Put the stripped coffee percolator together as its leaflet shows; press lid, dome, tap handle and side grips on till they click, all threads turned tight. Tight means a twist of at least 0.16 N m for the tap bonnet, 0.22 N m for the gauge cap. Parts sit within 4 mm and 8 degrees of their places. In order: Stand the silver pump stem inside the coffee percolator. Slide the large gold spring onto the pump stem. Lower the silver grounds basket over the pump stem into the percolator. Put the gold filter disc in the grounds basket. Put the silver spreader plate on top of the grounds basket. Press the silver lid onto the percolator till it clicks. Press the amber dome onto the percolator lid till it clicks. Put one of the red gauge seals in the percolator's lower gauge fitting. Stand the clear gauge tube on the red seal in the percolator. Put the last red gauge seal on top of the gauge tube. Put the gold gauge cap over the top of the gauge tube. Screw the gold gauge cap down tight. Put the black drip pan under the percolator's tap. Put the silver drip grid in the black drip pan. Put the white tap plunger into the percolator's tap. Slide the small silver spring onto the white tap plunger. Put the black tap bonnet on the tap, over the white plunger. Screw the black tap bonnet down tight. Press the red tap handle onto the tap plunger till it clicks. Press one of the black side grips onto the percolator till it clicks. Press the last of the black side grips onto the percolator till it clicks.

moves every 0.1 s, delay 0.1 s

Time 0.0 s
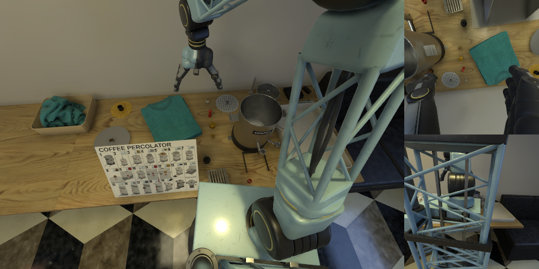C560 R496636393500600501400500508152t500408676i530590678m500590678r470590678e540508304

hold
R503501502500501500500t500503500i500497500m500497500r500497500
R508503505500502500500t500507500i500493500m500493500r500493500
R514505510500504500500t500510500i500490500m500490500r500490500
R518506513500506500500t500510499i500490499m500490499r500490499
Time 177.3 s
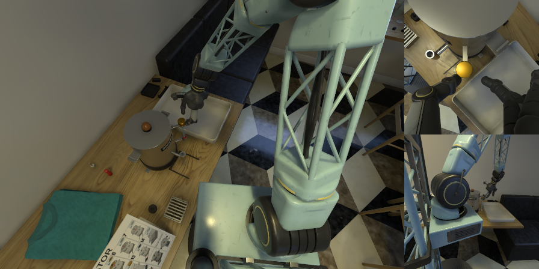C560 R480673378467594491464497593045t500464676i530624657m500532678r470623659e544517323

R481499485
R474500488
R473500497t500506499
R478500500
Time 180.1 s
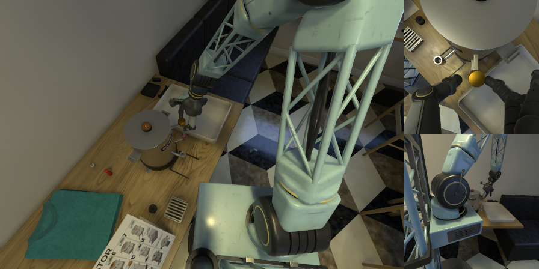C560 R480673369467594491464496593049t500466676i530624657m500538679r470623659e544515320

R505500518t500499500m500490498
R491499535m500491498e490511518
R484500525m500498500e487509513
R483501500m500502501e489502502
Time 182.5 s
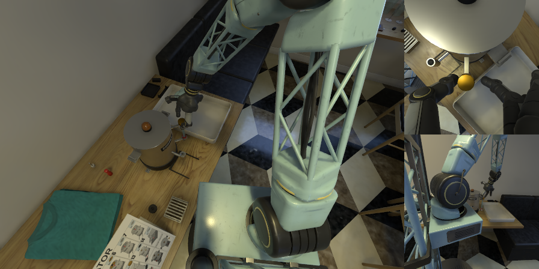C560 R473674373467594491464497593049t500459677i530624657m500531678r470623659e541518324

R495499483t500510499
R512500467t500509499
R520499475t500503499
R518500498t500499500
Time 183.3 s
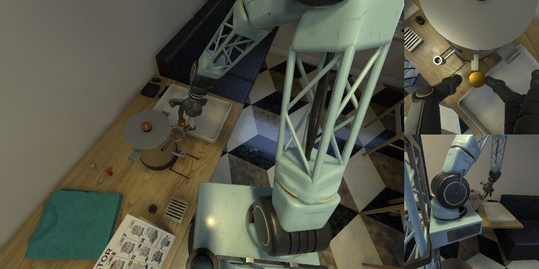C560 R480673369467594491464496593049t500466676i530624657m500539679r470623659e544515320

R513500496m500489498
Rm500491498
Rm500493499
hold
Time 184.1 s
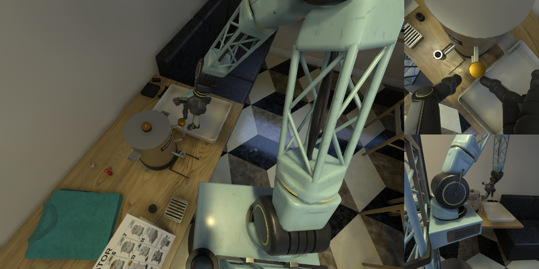C560 R482673373467594491465496594039t500465676i530624657m500528677r470623659e546516321

R484500500m500504501
R482499487m500505501
R475501488t500504500
R473501497t500506499
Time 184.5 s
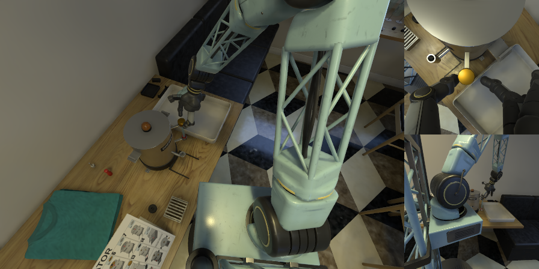C560 R477673375467594490463497593046t500461676i530624657m500530678r470623659e542518325

R478500499t500508499
R495499484t500509499
R512500467t500509499
R520499475t500503499
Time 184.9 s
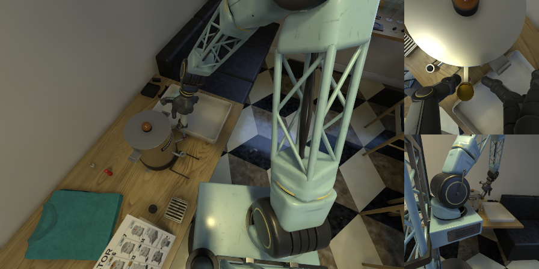C560 R471674369467594491464497593043t500466676i530624657m500532678r470623659e539518323

R517500498t500499500
R517501513
R522500511m500494498
R524499503t500498500m500493498
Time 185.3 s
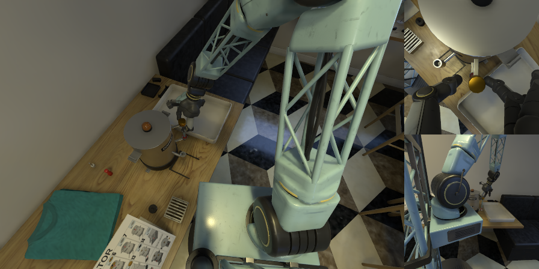C560 R478674368467594491464496593048t500467676i530624657m500538679r470623659e543516320

R520500501m500491498
R506500518t500499500m500489498e498504507
R491499535m500491498
R483500525m500498500
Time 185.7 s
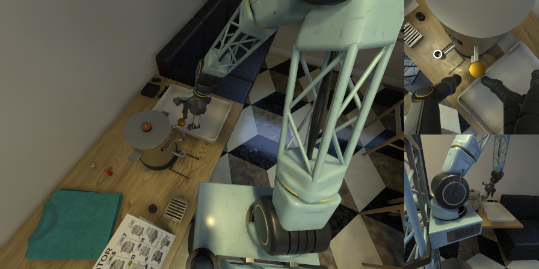C560 R483674371467594491464496593043t500465676i530624657m500532678r470623659e546516322

R483501500m500502501
R481499486m500504501
R475500488t500504500
R474501498
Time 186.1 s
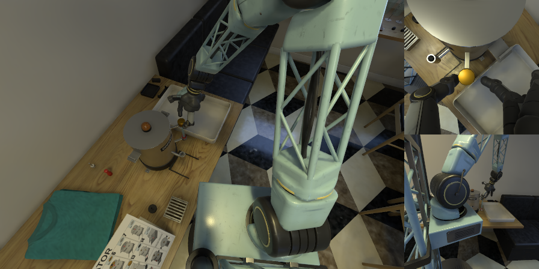C560 R476674374467594490463497593047t500460676i530624657m500531678r470623659e542518325

R479500500t500508499
R495500484t500509498
R512500467t500509498
R520499475t500503499
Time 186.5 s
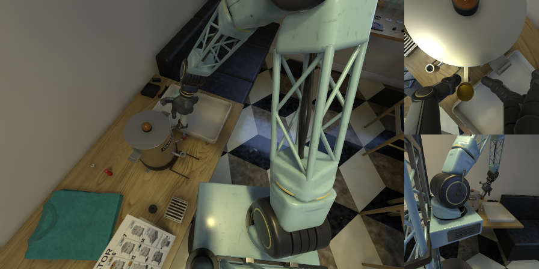C560 R471674369467594491464497593043t500466676i530624657m500532678r470623659e539518323

R517499498t500499500
R517501513
R522500511t500498501m500493499
R524499503t500498501m500493499
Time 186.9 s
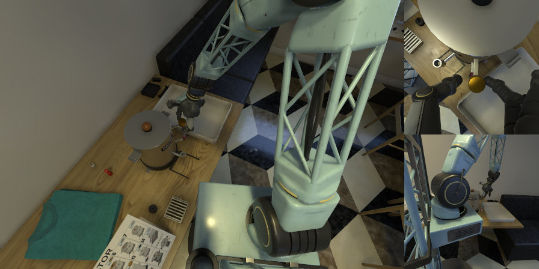C560 R478674368467594491464496593048t500467675i530624657m500538679r470623659e543516320

R520500499m500490498
R507500506m500490498
R492500514m500490498
R482500511
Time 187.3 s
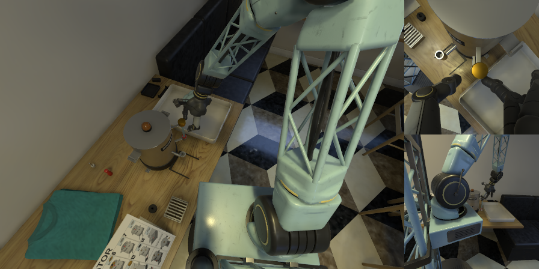C560 R483674370467594491464496593042t500465676i530624657m500531678r470623659e546515321

R480501501500499500500m500501500
R487499495500492500500m500504501
R495499498500487500500
R500500502500489500500m500503501
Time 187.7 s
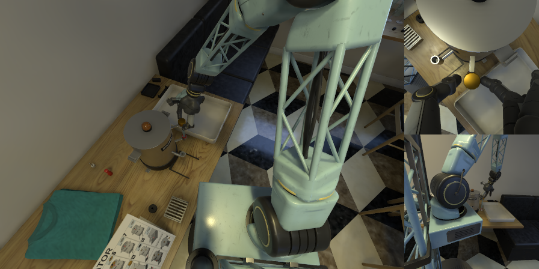C560 R476674371468594489458496590042t500465676i530624657m500530678r470623659e542517323

hold
hold
hold
Rt500502500m500498500r500502498
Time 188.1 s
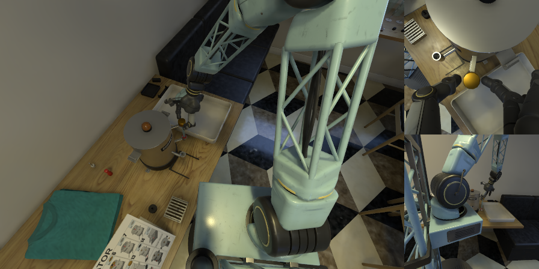C560 R477674371469594487451496587043t500465676i530624657m500532678r470623659e543518325

Rt500505500m500495500
Rt500505500m500495500
Rt500505500m500495500r500502498
Rt500505500m500495500
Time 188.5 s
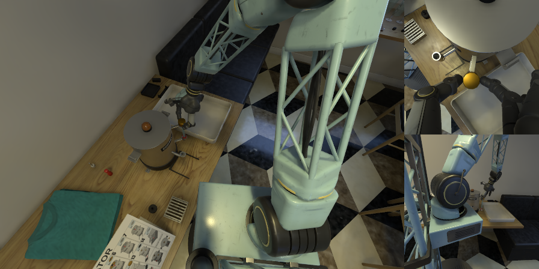C560 R477674371469594487452496587036t500469676i530624657m500528678r470622659e543518325

Rt500505499i500499501m500492498r500502498
Rt500515495i500494505m500477492r500499501
Rt500524490i500493506m500464483r500495504
R500500500500501500500t500526489i500492506m500462481r500492506
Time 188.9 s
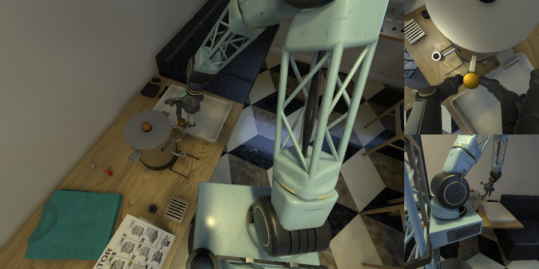C560 R477674371469594487452496587031t500471676i530621660m500525678r470621661e543518325

R501500499500508500500t500527489i500492506m500461481r500491507
R501499499500515500500i500492506r500492506
R501499499500519500500i500492505r500492505
R500499499500520500500i500492505r500495503
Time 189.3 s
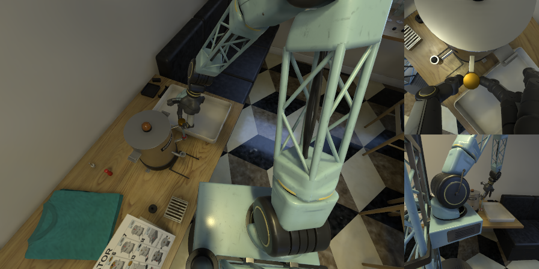C560 R477674371467594491464496593030t500472675i530612667m500525678r470611668e543517323

R500499499500520500500i500492505r500496502
R500499499500520500500i500492505r500494503
R500499499500519500500i500492505
R500499499500519500500i500493503r500494503
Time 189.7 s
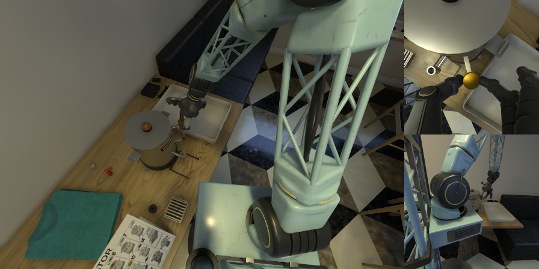C560 R477674371466594500491496600029t500472675i530602673m500525677r470604672e541515319

R500499499500520500500r500494503
R500499499500520500500
R500499499500520499500i500498501r500495502
R499499499500519499500
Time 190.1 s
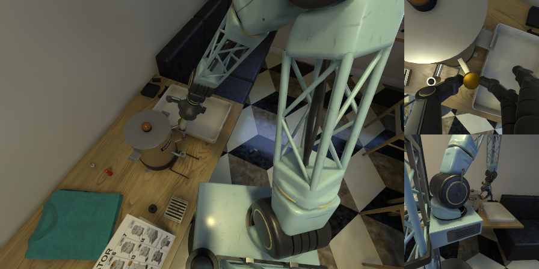C560 R477674371467594510519497598029t500472675i530596675m500525677r470597675e539513314

R499499499500519500500
R500499500500518500500
R500499500500512500500
hold
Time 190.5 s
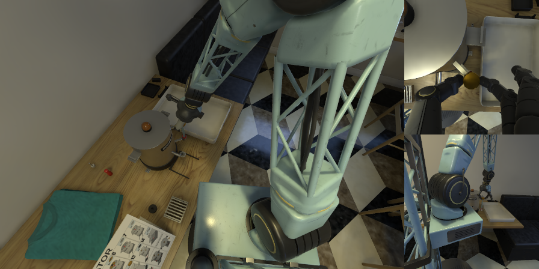C560 R477674370471594518543497590029t500472675i530595676m500525677r470595676e533511309

R500499501500501500500
hold
hold
Rt500520493m500470488
